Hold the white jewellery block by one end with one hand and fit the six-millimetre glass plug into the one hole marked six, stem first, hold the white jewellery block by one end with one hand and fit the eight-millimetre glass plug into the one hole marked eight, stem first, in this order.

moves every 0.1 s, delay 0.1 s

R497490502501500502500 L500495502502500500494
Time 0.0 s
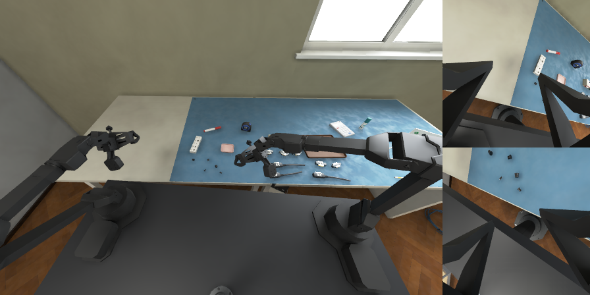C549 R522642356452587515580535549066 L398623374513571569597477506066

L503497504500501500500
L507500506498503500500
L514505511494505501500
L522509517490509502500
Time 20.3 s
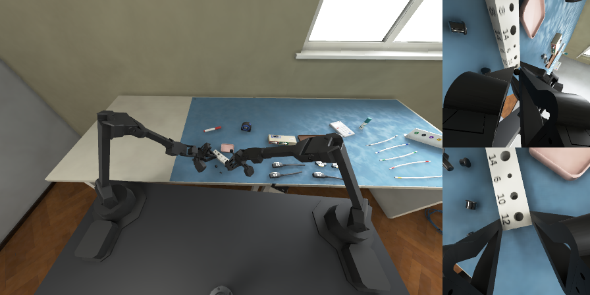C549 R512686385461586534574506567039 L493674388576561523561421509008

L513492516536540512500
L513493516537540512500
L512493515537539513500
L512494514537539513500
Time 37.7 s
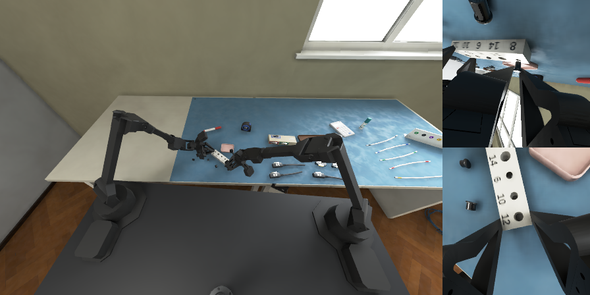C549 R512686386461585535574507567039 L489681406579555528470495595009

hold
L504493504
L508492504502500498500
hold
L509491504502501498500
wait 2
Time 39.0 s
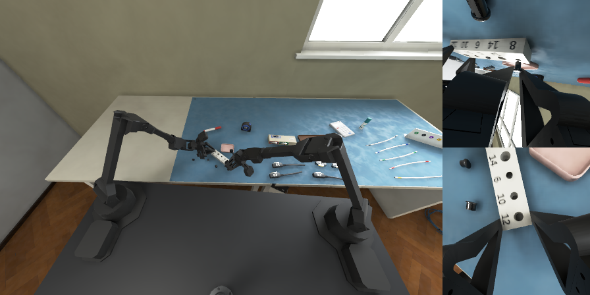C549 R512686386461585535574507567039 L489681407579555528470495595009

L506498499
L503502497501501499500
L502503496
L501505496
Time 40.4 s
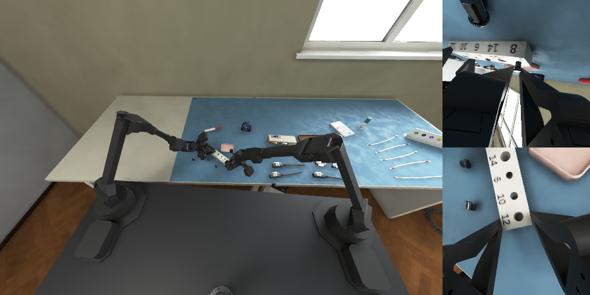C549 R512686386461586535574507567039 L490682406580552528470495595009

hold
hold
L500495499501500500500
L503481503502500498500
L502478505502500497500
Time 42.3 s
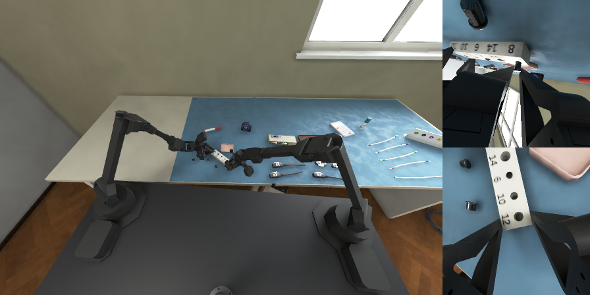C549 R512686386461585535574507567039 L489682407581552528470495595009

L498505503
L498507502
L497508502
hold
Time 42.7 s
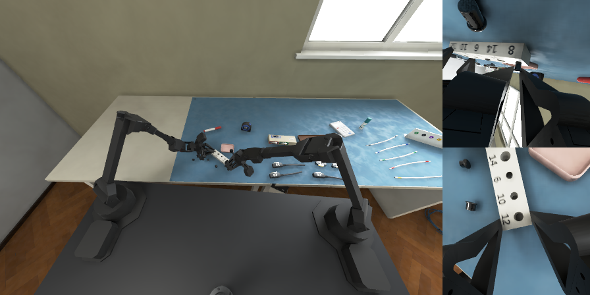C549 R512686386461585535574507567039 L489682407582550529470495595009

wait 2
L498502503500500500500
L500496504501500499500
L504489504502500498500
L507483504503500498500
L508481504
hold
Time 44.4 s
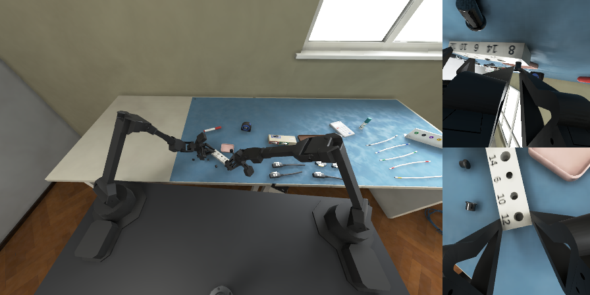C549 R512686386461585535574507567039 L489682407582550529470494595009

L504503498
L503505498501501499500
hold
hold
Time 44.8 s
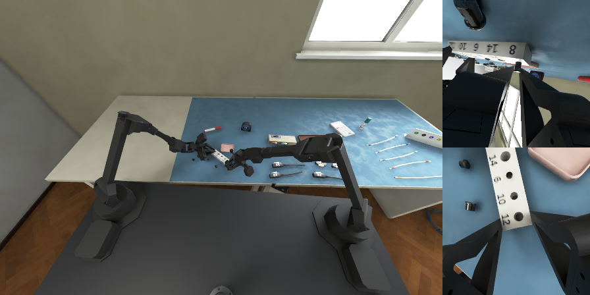C549 R512686386461585535574507567039 L490682407582549530469494595009

hold
L504498499500501500500
L506491501501500498500
L506484503502500498500
L507477505503500498500
L507476505
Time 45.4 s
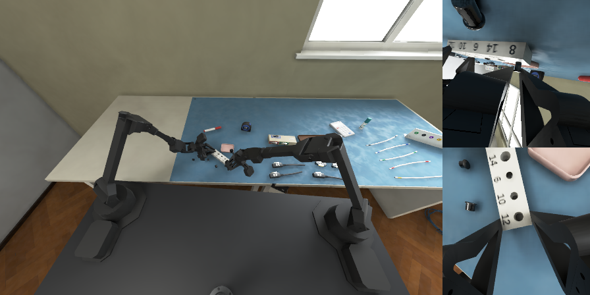C549 R512686386461585535574507566039 L490682407583548530469494595009

hold
hold
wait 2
L506480503504500497500
L505480502
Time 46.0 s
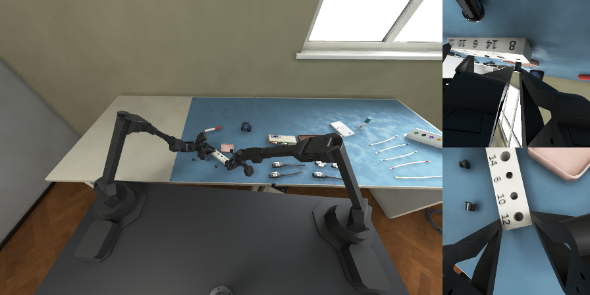C549 R512686386461585535574507566039 L490681407582549530469494595009

L504481502
hold
hold
hold
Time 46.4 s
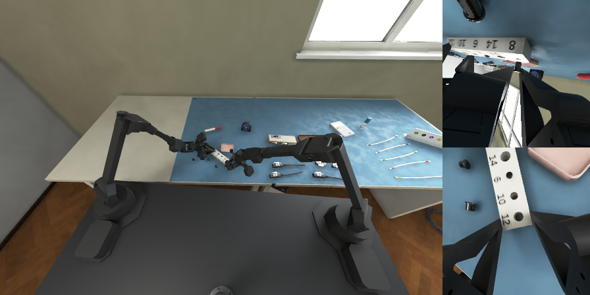C549 R512686386461585535574507566039 L490681407582548531468493595009

hold
L506482502
L505483500
L504491499502501498500
L504498498
L504502498501501499500
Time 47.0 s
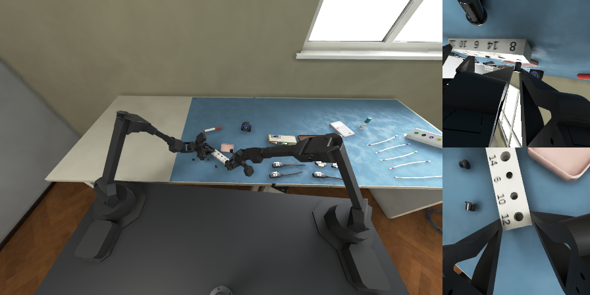C549 R512686386461585535574507566039 L490681407582548531468493595009

L503507497
L503505497
L503506497
L502506497
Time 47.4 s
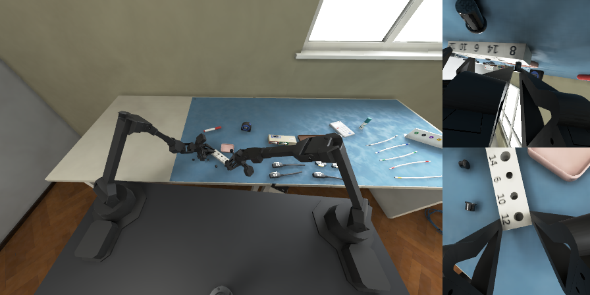C549 R512686386461585535574507566039 L490682407583547531468493595009

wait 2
L504492498501501499500
L507481500503501498500
L511482503
L514486505502501498500
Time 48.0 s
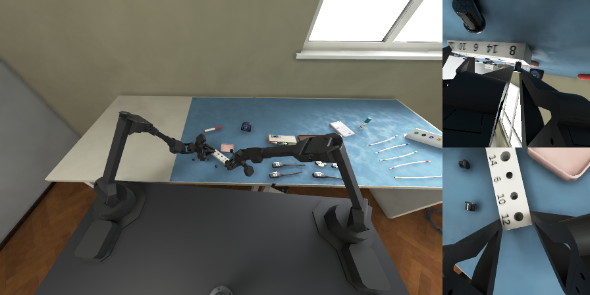C549 R512686386461585535574507566039 L490682407583546531468493595009

L516486507
L516487508
hold
hold
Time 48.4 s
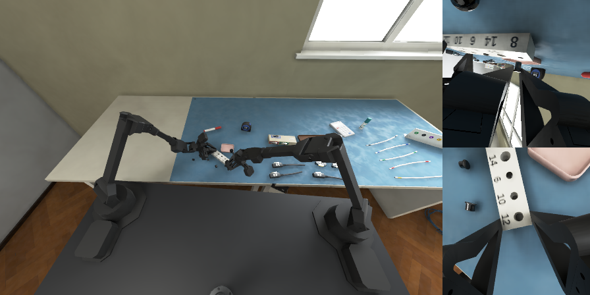C549 R512686386461585535574507566039 L493681408583546531469492595009

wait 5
L501494503
L497496502501500499500
L496496503
L495496503
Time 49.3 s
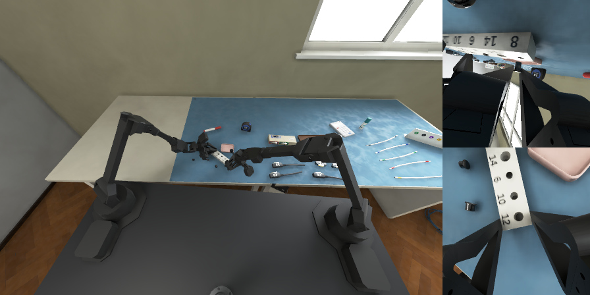C549 R512686386461585535574507566039 L493681407583546531469493595009

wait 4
L500494504
L499495504
hold
hold
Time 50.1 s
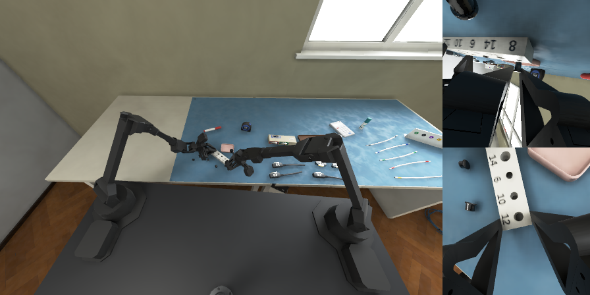C549 R512686386461585535574507566039 L492682408583546531469493595009

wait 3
L500495505
L499495505501499498500
L499496505
L499496505
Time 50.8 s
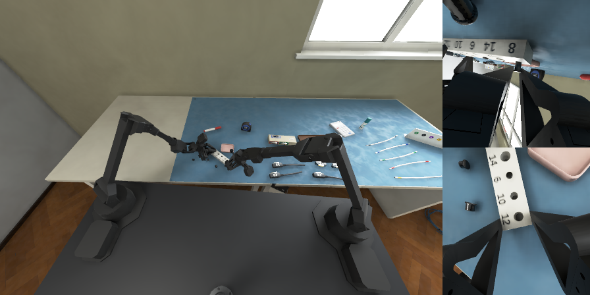C549 R512686386461585535574507566039 L492682408583546531469493595009

L498499505
L498502504
L497505503
L497507503
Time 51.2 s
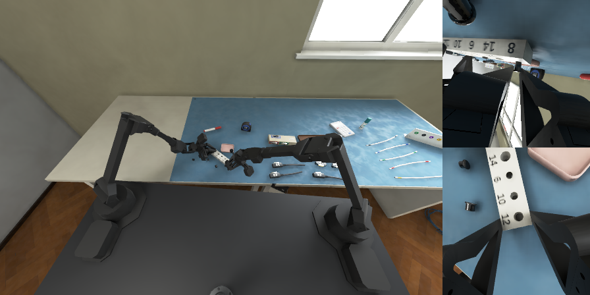C549 R512686386461585535574507566039 L492682408584545531469493595009

hold
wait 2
L497502504
L498503504
L498504504
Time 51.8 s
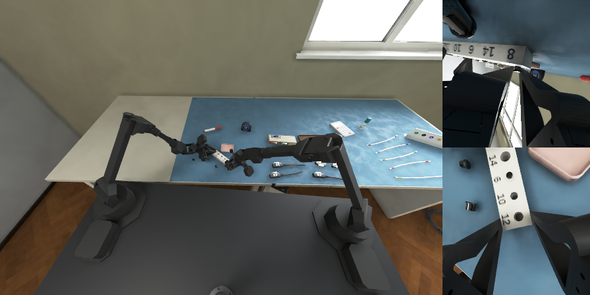C549 R512686386461585535574507567039 L492684407584544531469493595009

L499504504
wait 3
L499501504
L499499505501500501510
L499498505501500501507
hold
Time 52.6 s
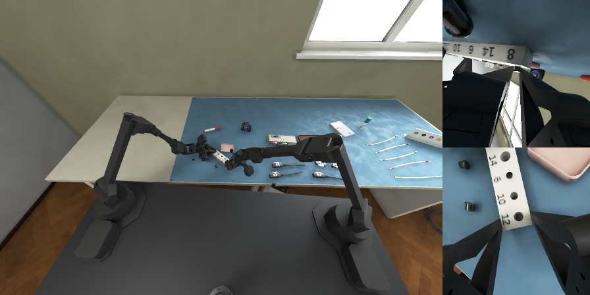C549 R512686386461585535574507566039 L492683408584543532468493595017

hold
hold
hold
R496491503501500501519
hold
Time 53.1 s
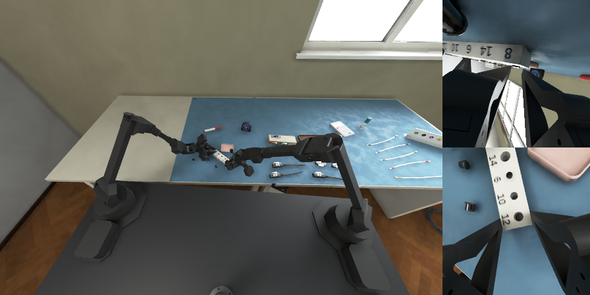C549 R512686386461585535574507566042 L492683408584544531469492595016

hold
R494490503502499502500
R494490504
hold
R494486504502500503508 L501493503501499500500
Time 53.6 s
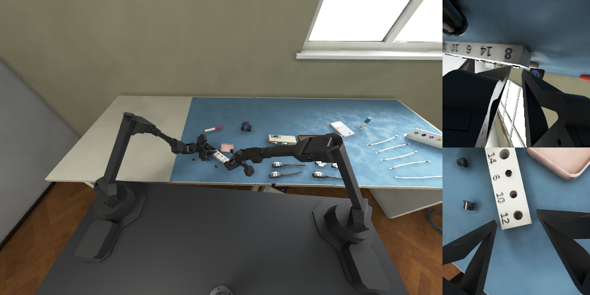C549 R512687386462586534574506567058 L492683408584544531469492595016

R493478504503500504500 L503485503502500499500
R494467503504500505500 L504477502506500501500
R495455501505500506500 L506469500510501507500
R500444496 L509463498516502515500
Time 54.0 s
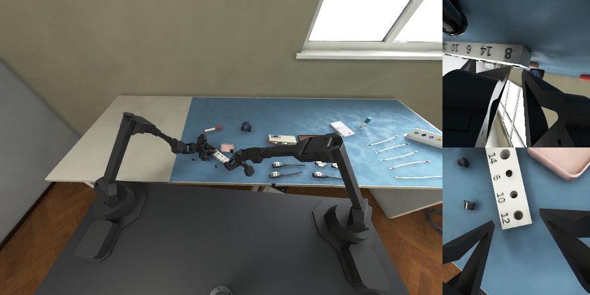C549 R512686386462586534574506567066 L492683408584545532469492595016

R508439486504499506500 L514461495521503524500
R519441476 L517465492524506532540
R528447469502499503500 L518469490524510537540
R534454466502499502500 L518474491523513539538
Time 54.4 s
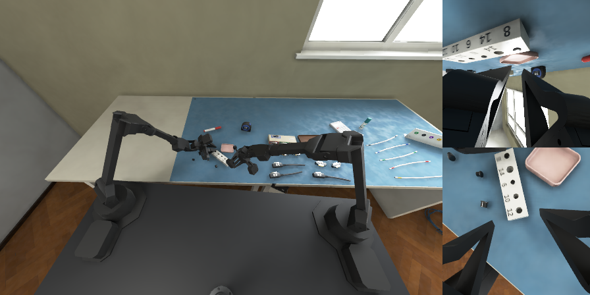C549 R516674382459584536574507567066 L493678407572558538477467592022

R537461464501499501500 L516477494522515540500
R535466466501499501500 L514481494519516542500
R531471469501499501500 L515484491513516543500
R524475476 L515487488506514542500
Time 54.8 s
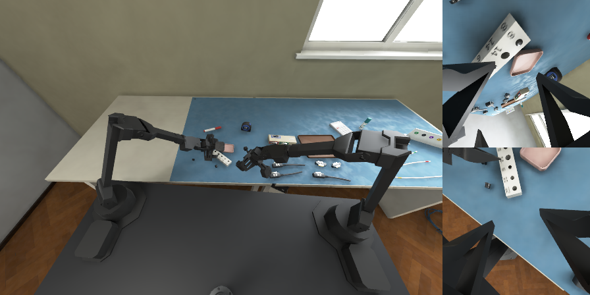C549 R528665371460585535574507567066 L496677403545578544515445582060

R516480483501499502500 L514493486499512542500
R509484490501500502500 L513495487493511539500
L513495487487511536500
L512496488483511530500
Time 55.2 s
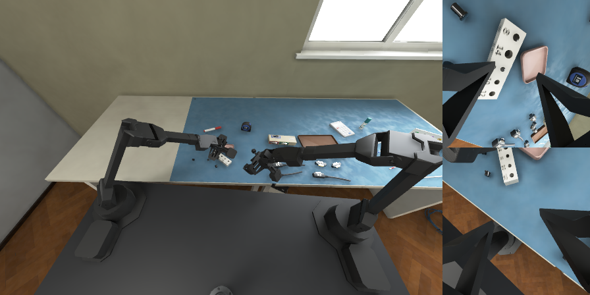C549 R536661364461585534574507567066 L499676399511591541552460575060

L510497491482510524500
L508498494484507516500
L507498497489505509500
L505497500
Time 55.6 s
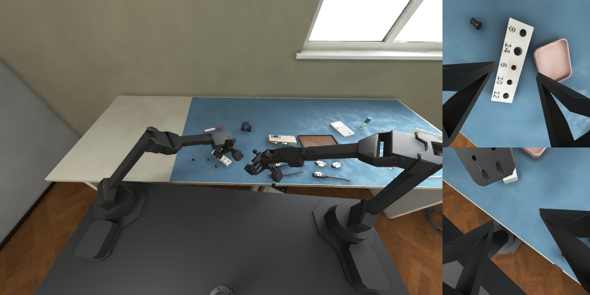C549 R536661364461585534574507567066 L501678395484596523569494572060

hold
L504492504
L504491505
hold
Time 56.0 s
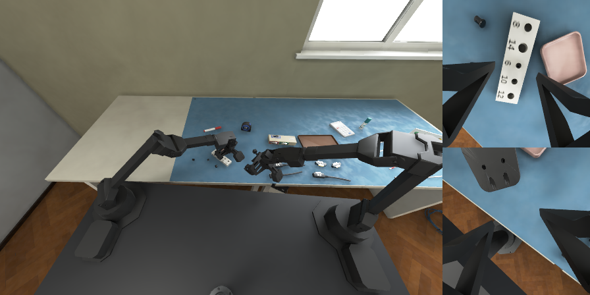C549 R536661364461585534574507567066 L501680394480596518570501571060

hold
L503501505501499498500
L501510505501499499500
L501515505
L501513505502498498460
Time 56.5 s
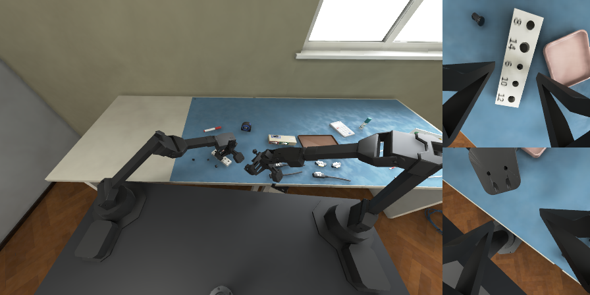C549 R536661364461585534574507567066 L501683394479596518570502571060

L501506505502498498460
L501501505501498498460
L500500504501499499490
L500500504501499499490
L500500504501499499490
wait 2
L503484505502499497500
L505469507503500496500
L504459509503501495500
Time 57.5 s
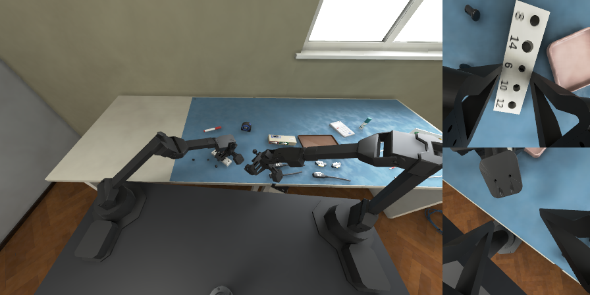C549 R536661364461586534574507567066 L501686394480596518570501572039

L502451511503503495500
L497451515504506494500
L491457517503509495500
L485465520503512496500
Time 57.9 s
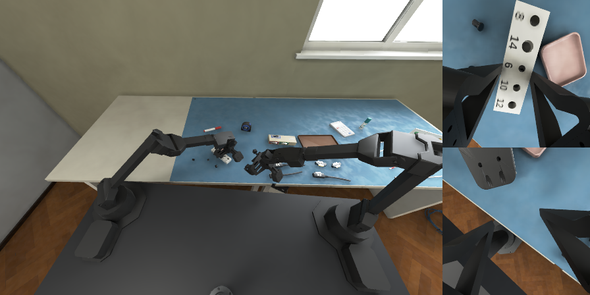C549 R536661364461586534574507567066 L500680395482596519573500568039

L480469523503515496500
L476472524504517496500
L472473526504519496500
L469474528504520497500
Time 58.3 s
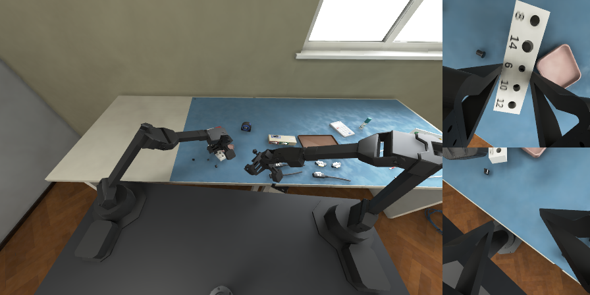C549 R536661364461586534574507567066 L492677400485596522584501555039

L467476530504521497500
L466477531504522497500
L465478531504522497500
L465479530504522497500
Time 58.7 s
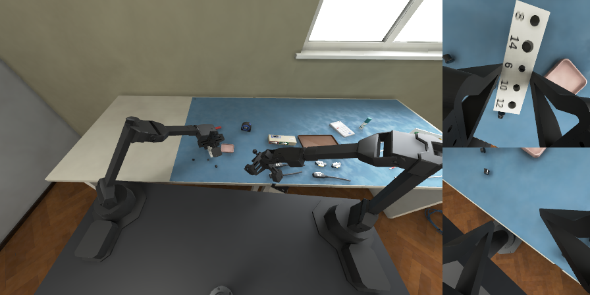C549 R536661364461586534574507567066 L481676407490596525595501532039

L466481529504522497500
L468484527503521497500
L470486525503520497500
R497488501 L473488524503519497500
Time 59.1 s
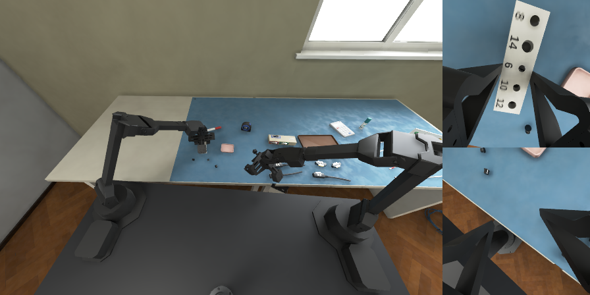C549 R536661364461586534574507567066 L469677414497596526600502507039

L475489523504517497500
L478494521503515497500
L480500518503513497500
L485503515502510498500
